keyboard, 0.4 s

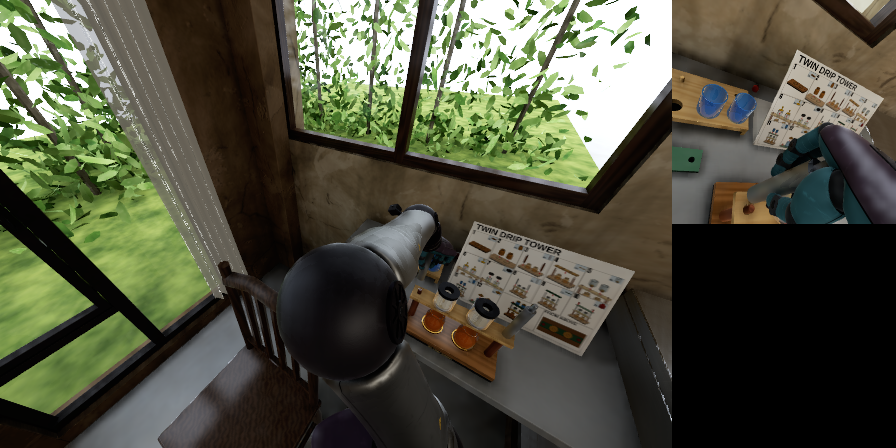R 267 499 445, -1 100 0, 88 1 48, 14, tips 16 31 124, 23 60 125, 6 59 125, -10 43 56, -22 42 51. Base. Camera 1529, 0 62 79, 100 0 0

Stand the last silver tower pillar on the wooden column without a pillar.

> f1 s4 e1 x14
